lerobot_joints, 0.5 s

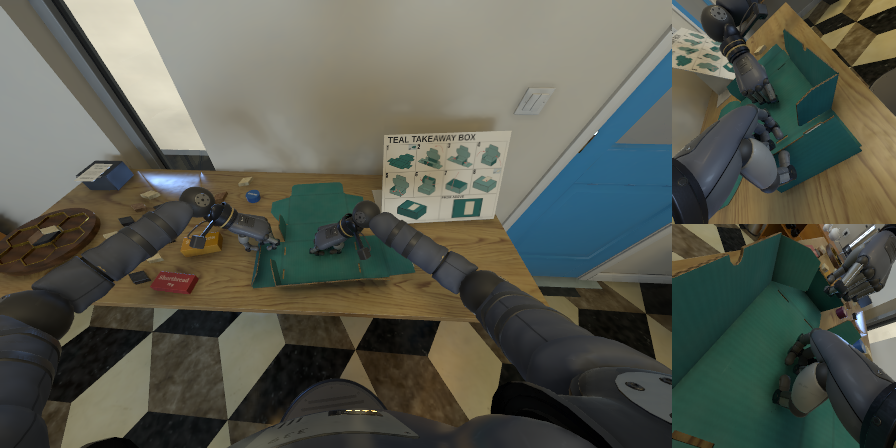R joints 41 22 -52 82 68 -64 -55, 533 -24 -5, 15 2 -99, 1 100 2, 6, tips 16 32 102, 18 63 103, 6 43 73, -10 41 65, -22 39 59. L joints 55 43 -64 83 99 -68 -64, 526 167 58, 0 -2 -100, 2 100 -2, 9, tips 17 -31 103, 17 -67 108, 6 -43 74, -10 -40 66, -22 -39 60. Torso joints 786. Base. Head -6 49. Camera 123 -9 615, 65 -7 -75, -11 -99 0
{"right_j1.pos": 40.9, "right_j2.pos": 21.6, "right_j3.pos": -52.5, "right_j4.pos": 81.6, "right_j5.pos": 68.2, "right_j6.pos": -63.6, "right_j7.pos": -54.6, "right_grip.pos": 6, "right_thumb_x.pos": 16.1, "right_thumb_y.pos": 31.8, "right_thumb_z.pos": 102.5, "right_index_x.pos": 18.4, "right_index_y.pos": 62.7, "right_index_z.pos": 103.2, "right_middle_x.pos": 6.4, "right_middle_y.pos": 43.0, "right_middle_z.pos": 72.6, "right_ring_x.pos": -9.7, "right_ring_y.pos": 40.5, "right_ring_z.pos": 65.1, "right_little_x.pos": -21.6, "right_little_y.pos": 39.4, "right_little_z.pos": 58.8, "left_j1.pos": 54.9, "left_j2.pos": 43.1, "left_j3.pos": -63.7, "left_j4.pos": 83.5, "left_j5.pos": 99.0, "left_j6.pos": -68.2, "left_j7.pos": -63.8, "left_grip.pos": 9, "left_thumb_x.pos": 17.3, "left_thumb_y.pos": -31.4, "left_thumb_z.pos": 102.8, "left_index_x.pos": 17.2, "left_index_y.pos": -67.3, "left_index_z.pos": 107.8, "left_middle_x.pos": 6.2, "left_middle_y.pos": -43.4, "left_middle_z.pos": 74.0, "left_ring_x.pos": -9.9, "left_ring_y.pos": -39.9, "left_ring_z.pos": 66.1, "left_little_x.pos": -21.7, "left_little_y.pos": -39.0, "left_little_z.pos": 60.0, "t1.pos": 786.4, "forward.pos": 0.0, "left.pos": 0.0, "turn_left.pos": 0.0, "pan.pos": -6.2, "tilt.pos": 49.1}

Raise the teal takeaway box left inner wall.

{"right_j1.pos": 40.2, "right_j2.pos": 21.3, "right_j3.pos": -53.1, "right_j4.pos": 79.6, "right_j5.pos": 68.0, "right_j6.pos": -63.1, "right_j7.pos": -56.1, "right_grip.pos": 13, "right_thumb_x.pos": 17.1, "right_thumb_y.pos": 27.0, "right_thumb_z.pos": 106.5, "right_index_x.pos": 17.4, "right_index_y.pos": 66.2, "right_index_z.pos": 107.9, "right_middle_x.pos": 6.3, "right_middle_y.pos": 43.2, "right_middle_z.pos": 72.1, "right_ring_x.pos": -9.7, "right_ring_y.pos": 40.6, "right_ring_z.pos": 64.3, "right_little_x.pos": -21.1, "right_little_y.pos": 39.5, "right_little_z.pos": 57.9, "left_j1.pos": 55.3, "left_j2.pos": 41.8, "left_j3.pos": -64.5, "left_j4.pos": 83.1, "left_j5.pos": 97.4, "left_j6.pos": -67.9, "left_j7.pos": -62.5, "left_grip.pos": 15, "left_thumb_x.pos": 17.6, "left_thumb_y.pos": -25.9, "left_thumb_z.pos": 108.1, "left_index_x.pos": 16.7, "left_index_y.pos": -67.4, "left_index_z.pos": 107.8, "left_middle_x.pos": 6.2, "left_middle_y.pos": -43.4, "left_middle_z.pos": 74.1, "left_ring_x.pos": -9.9, "left_ring_y.pos": -40.0, "left_ring_z.pos": 66.2, "left_little_x.pos": -21.4, "left_little_y.pos": -39.0, "left_little_z.pos": 60.1, "t1.pos": 785.3, "forward.pos": 0.0, "left.pos": 0.0, "turn_left.pos": 0.0, "pan.pos": -6.2, "tilt.pos": 49.0}
